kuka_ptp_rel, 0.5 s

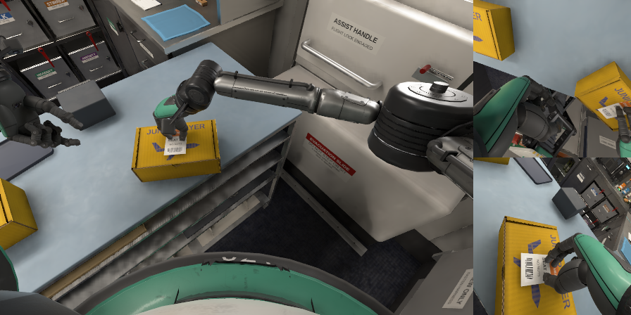R joints 70 5 -90 78 65 -48 7, 437 185 91, 1 -1 -100, 37 93 0, 17, tips 14 33 124, 24 66 127, 6 65 127, -10 40 66, -22 39 60. L joints -36 110 12 91 137 -83 96, 352 362 190, -11 -90 -41, 39 -42 82, 16, tips 14 -25 124, 15 -69 125, 7 -43 74, -10 -40 66, -21 -39 60. Torso joints 364. Base. Head 4 56. Camera 81 4 558, 54 4 -84, 7 -100 0

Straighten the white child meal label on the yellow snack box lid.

R: PTP_REL {A1 -0.30, A2 1.88, A3 -0.45, A4 4.87, A5 -2.81, A6 -0.82, A7 3.89}
R: GRIP(13.3)
R: SET_thumb({thumb_x 1.2, thumb_y -0.5, thumb_z 0.6})
R: SET_index({index_x -0.4, index_y -4.9, index_z -1.9})
R: SET_middle({middle_x 0.3, middle_y -4.9, middle_z -1.6})
L: PTP_REL {A1 0.31, A2 -0.13, A3 -0.15, A4 0.23, A5 -0.15, A6 0.00, A7 0.17}
L: GRIP(16.1)
